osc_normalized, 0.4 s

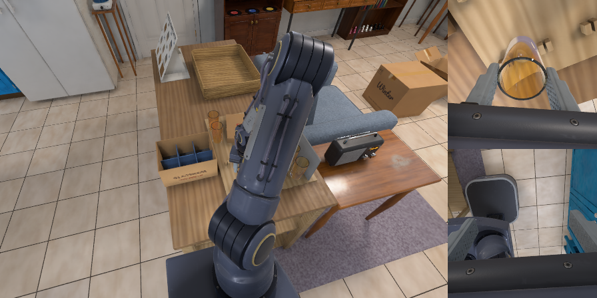R 371 -318 594, 0 0 -100, 0 -100 0, 110. L 179 496 112, 0 0 -100, 87 -50 0, 54. Base. Head 76 52. Camera -10 74 829, 15 60 -78, 97 -25 0

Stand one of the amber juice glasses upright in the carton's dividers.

[0.001, 0.002, 0.000, 0.000, 0.000, 0.000, -1.00, 0.015, 0.005, 0.400, -0.009, 0.014, 0.015, 0.20, 0.000, 0.000, 0.000, 0.000, 0.000]
